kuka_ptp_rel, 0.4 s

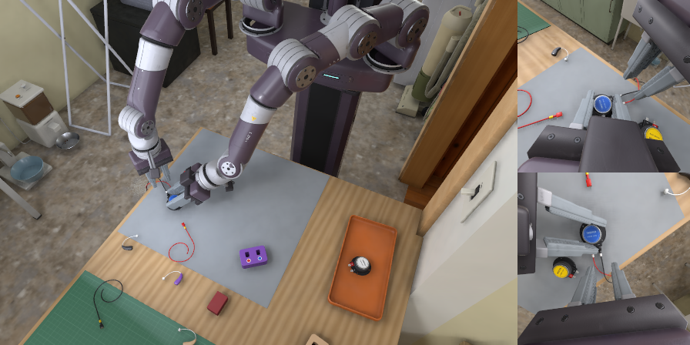R joints 8 59 18 65 0 37 112, 550 -261 51, 0 0 -100, 86 -50 0, 29. L joints -30 83 3 64 -53 -28 31, 575 -203 27, 41 -67 -62, -85 -53 0, 35. Torso joints 855. Base. Camera 937 256 845, -53 -28 -80, -46 89 -1

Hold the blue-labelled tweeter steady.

R: PTP_REL {A1 0.63, A2 -6.57, A3 -0.49, A4 3.83, A5 -0.28, A6 3.38, A7 -0.46}
R: GRIP(44.9)
L: PTP_REL {A1 0.02, A2 -0.05, A3 -0.08, A4 0.03, A5 -0.26, A6 0.12, A7 0.14}
L: GRIP(57.6)
